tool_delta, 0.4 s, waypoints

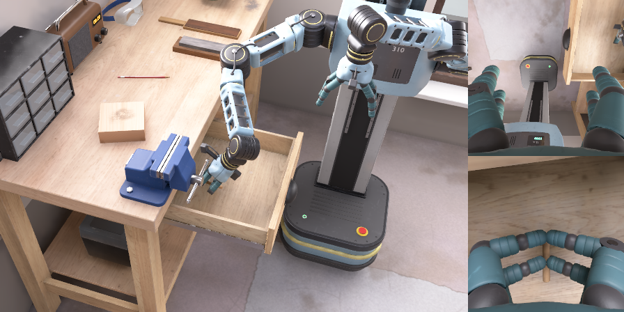R -28 1149 1036, -46 87 19, 40 0 92, 0, tips 19 -6 109, 19 7 108, -19 8 109, -19 -8 109. L 321 786 990, 0 100 0, -96 0 29, 112, tips 19 66 131, 19 -66 131, -19 -66 131, -19 66 131. Camera 1911, 3 71 71, 100 -5 0

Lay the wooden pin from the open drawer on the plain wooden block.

R564547397510495476500t500501499i500498499m500497498r500503499 L500500500
